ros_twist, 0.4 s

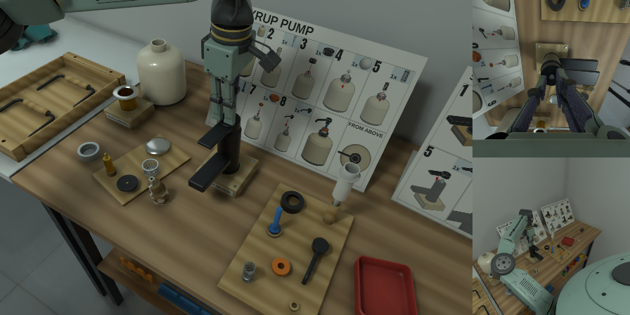R 780 -122 185, 0 0 -100, -98 -18 0, 17. Camera 384 -428 589, 56 39 -73, 62 -78 5

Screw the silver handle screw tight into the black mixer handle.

twist: {linear: {x: -0.002, y: -0.001, z: -0.005}, angular: {x: 0.00, y: 0.00, z: 0.00}}
gripper: {position: 0.017}
